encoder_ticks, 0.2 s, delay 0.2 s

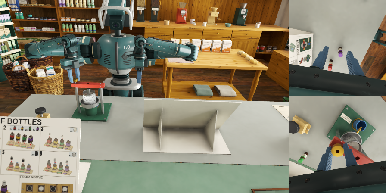R joints 101 53 -75 118 107 -107 -158, 369 -207 232, 0 0 -100, -73 69 0, 29. L joints 105 45 -79 121 110 -102 -11, 347 149 232, 1 0 -100, -100 2 -1, 46. Torso joints 389. Base. Camera 1395 162 688, -88 2 -47, 0 100 3
3195,2653,1190,3393,3268,830,248,29,3248,2554,1144,3424,3305,886,1920,46,389,0,0,2048

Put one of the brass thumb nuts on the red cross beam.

3190,2656,1184,3397,3262,838,312,0,3248,2554,1144,3424,3305,886,1920,46,389,0,0,2048
